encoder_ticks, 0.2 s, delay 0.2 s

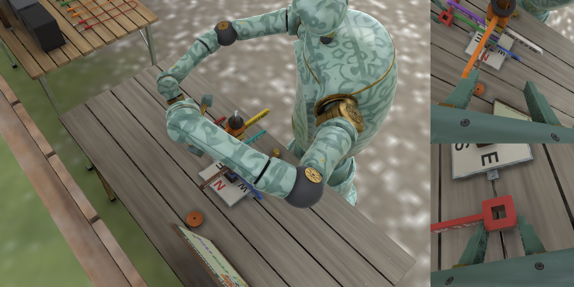R joints 93 7 -103 50 -73 87 -124, 547 20 761, -41 49 -77, 77 64 0, 43. L joints 138 58 -103 88 -104 144 -142, 461 318 1077, -30 -30 -90, -82 57 8, 68. Torso joints 204. Base. Camera 457 874 1871, 0 -58 -81, -100 1 -1
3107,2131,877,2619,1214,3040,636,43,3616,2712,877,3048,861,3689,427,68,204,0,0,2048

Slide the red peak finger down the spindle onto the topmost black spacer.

3226,2293,903,2867,1254,2978,903,33,3613,2713,878,3048,861,3686,428,68,205,0,0,2048
